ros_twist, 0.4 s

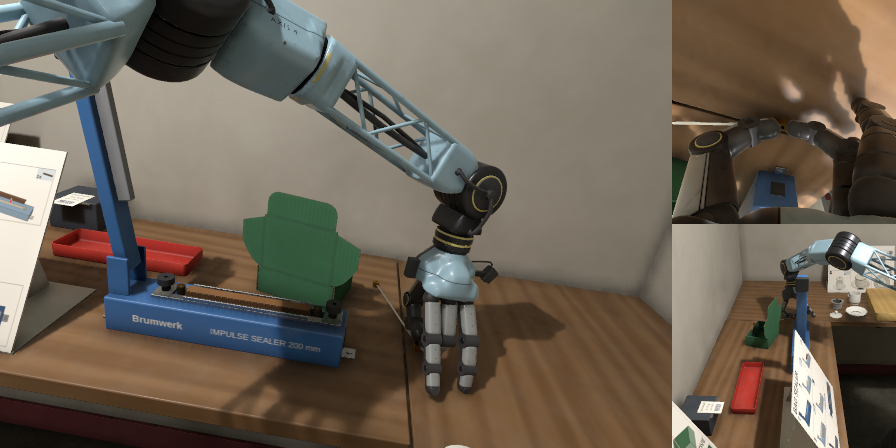R 836 -261 16, -10 5 -99, -78 -63 5, 6, tips 0 -17 158, 30 95 175, 0 13 161, -30 105 172. Camera 201 -344 437, 87 36 -34, 43 -90 12

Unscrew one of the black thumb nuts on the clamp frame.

twist: {linear: {x: 0.000, y: 0.000, z: 0.000}, angular: {x: 0.00, y: 0.00, z: 0.00}}
gripper: {position: 0.013}
thumb: {thumb_x: 0.000, thumb_y: -0.012, thumb_z: 0.001}
index: {index_x: 0.000, index_y: 0.006, index_z: -0.003}
middle: {middle_x: 0.000, middle_y: 0.017, middle_z: 0.003}
ring: {ring_x: 0.000, ring_y: 0.005, ring_z: -0.004}
